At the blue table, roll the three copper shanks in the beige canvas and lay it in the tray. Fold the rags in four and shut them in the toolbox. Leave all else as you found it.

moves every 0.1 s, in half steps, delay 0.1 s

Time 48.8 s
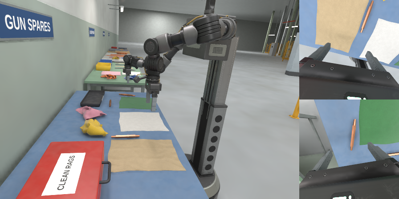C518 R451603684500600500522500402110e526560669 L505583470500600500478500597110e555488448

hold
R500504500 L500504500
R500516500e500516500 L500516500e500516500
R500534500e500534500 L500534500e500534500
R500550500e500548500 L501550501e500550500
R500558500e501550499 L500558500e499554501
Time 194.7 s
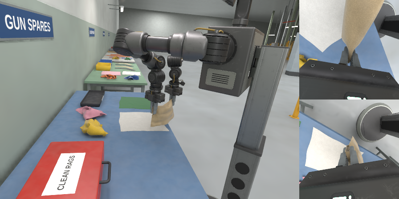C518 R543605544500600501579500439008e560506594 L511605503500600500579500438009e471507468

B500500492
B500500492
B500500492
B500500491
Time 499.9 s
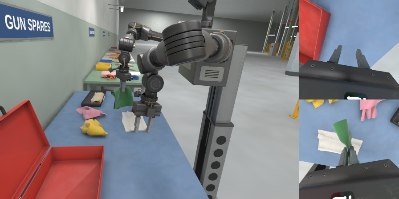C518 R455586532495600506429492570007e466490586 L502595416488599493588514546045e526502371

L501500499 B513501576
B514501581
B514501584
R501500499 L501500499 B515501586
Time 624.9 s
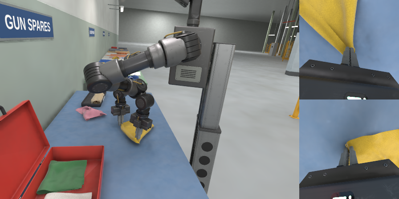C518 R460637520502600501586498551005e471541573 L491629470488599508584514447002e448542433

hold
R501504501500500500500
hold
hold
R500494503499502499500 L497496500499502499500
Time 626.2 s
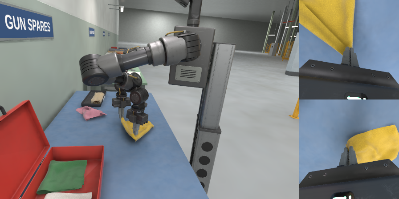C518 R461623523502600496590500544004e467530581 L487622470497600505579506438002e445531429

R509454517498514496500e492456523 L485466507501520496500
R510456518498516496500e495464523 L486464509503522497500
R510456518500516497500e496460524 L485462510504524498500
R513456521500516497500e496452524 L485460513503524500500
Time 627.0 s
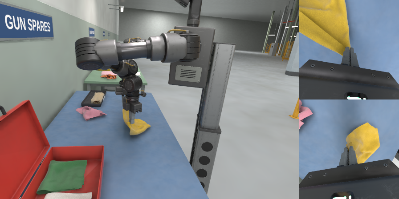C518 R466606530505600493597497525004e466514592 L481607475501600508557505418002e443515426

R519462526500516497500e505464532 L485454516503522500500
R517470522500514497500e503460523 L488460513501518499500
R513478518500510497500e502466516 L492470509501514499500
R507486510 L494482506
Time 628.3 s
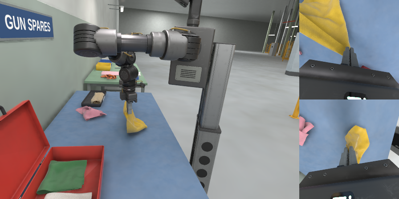C518 R470596537506599492599495512004e468506599 L477596479505599509541506409002e442506426

R518460531500512497500 L492460528500516497500
R522454535500512497500 L492454534501518499500
R521450533500514497500 L492452531500520497500
R522448529501516496500 L492450528500520497500
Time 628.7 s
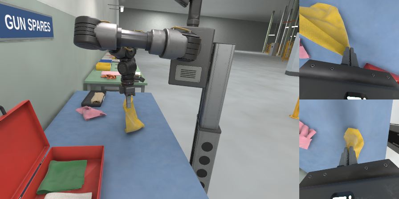C518 R474588543507599491600493504004e470500606 L475588485507599509532506405002e442498430

R520448525501514496500e516446527 L493450524500522497500
R523448522501514496500e517434522 L496448521501520499500
R522446518501514496500e519432518 L498448517501520499500
R526446514501514496500e519444518 L499448513500520497500
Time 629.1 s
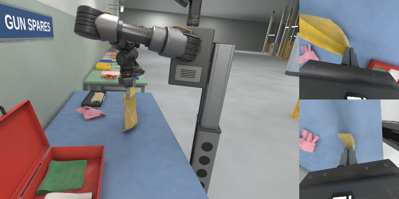C518 R478577548509599491599490493004e474489611 L474577489510599508517506402002e443489432

R524446509498512496500e520456519 L500448511501518496500
R524446507498512496500e520460519 L502446507501516496500
R523446505498510496500e522456515 L504444507500514497500
R524444504501508496500e520456511 L507444504500512497500
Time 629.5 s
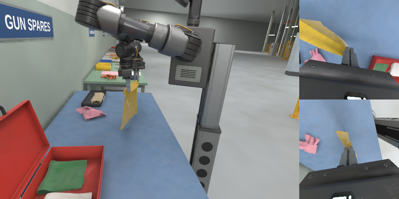C518 R483566549511599489598488486004e478480614 L475566491513599507506506400002e445480432

R524442501501508496500e520456511 L510444504498510496500
R523448499500506497500e520462511 L511450503498510496500
R517460500500504497500e516470507 L509460503500508497500
R510476501500504497500e511482505 L506474503
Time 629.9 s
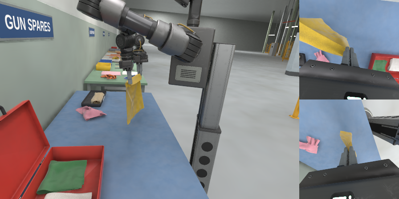C518 R487557549512599489598486483004e482472616 L477557491515599506501506400002e447473431

hold
hold
hold
hold
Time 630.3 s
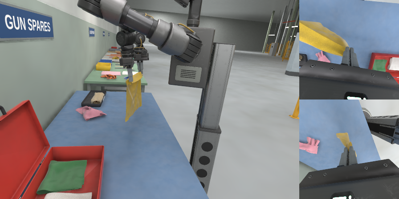C518 R487556549512599489597486482004e482471616 L477556492515599506501506400002e448472431

hold
hold
hold
hold
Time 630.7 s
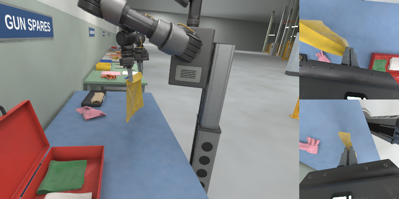C518 R487556549512599489597486482004e482471616 L477556492515599506501506400002e448472431

hold
hold
hold
hold
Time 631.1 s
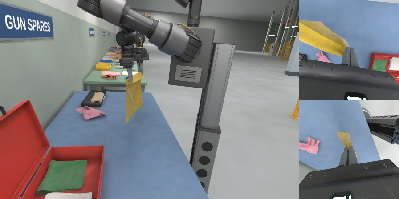C518 R487556549512599489597486482004e482471616 L477556492515599506501506400002e448472431

hold
R501498501 L498500496
R502498504499500501500 L498500493500502500500
R502498507 L498498490
R503500508 L497498492
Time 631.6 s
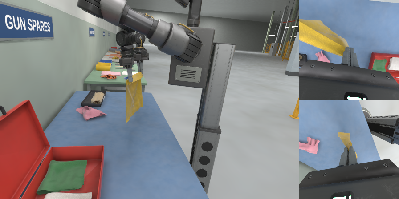C518 R487556550512599489597486482004e483471618 L476556491515599506500506400002e448472429

R503500506500498500500
L500500497
hold
hold
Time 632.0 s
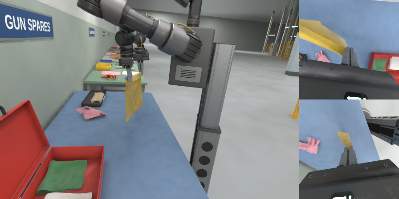C518 R487556551512599489598486483004e483471618 L476556490515599506500506400002e448472429

hold
hold
hold
hold
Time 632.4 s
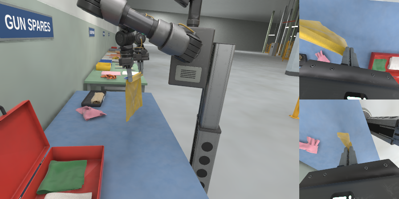C518 R487556551512599489598486483004e483471618 L476556490515599506500506400002e448472428

hold
hold
hold
R500506500
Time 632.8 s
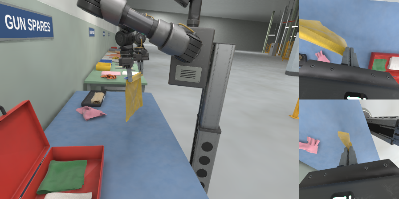C518 R487556551512599489598486483004e483471618 L476556490515599506500506400002e448472429

R501514499
R501524499 L501498501
R501528499 L503498503
R503532497500502500500 L503496503
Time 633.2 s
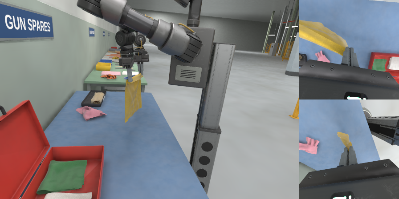C518 R488560550512599489598486483004e481475617 L476556490515599506500506400002e448472429

R503532497 L504498501
R503532497 L504496501
R503532497 L506498503
R503532497 L503496503
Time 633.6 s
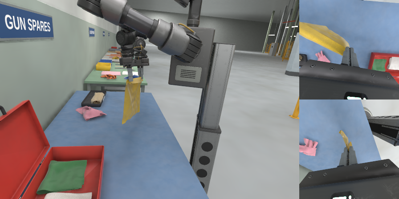C518 R488567550512599489597486482004e479480616 L477555490515599506500506400002e448471429

R501530499 L503498503
R501524499 L503498503500498500500
R501518499
hold
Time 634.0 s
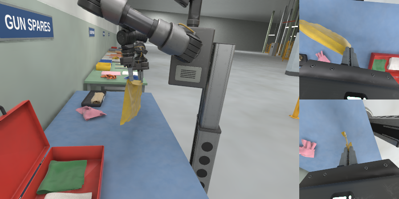C518 R488572549512599488597486482004e477484615 L478555491515599506501506400002e448471430

hold
hold
hold
hold
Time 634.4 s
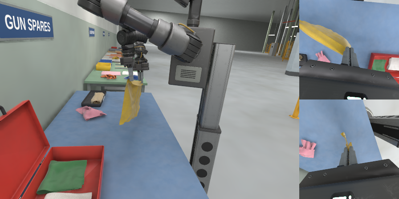C518 R488572549512599488597486482004e477485615 L478555491515599506501506400002e448471430

hold
B500500503
B500500514
B500500532
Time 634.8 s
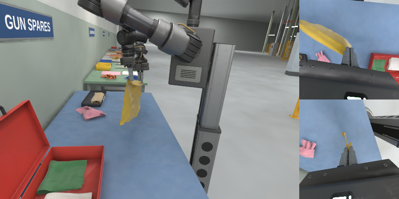C518 R488572549512599488598486483004e476485614 L478555490515599506502506400002e449471429

R500500497503500500500 B500500550
B500500562
R498500493 L500500492 B500500567
B500500565
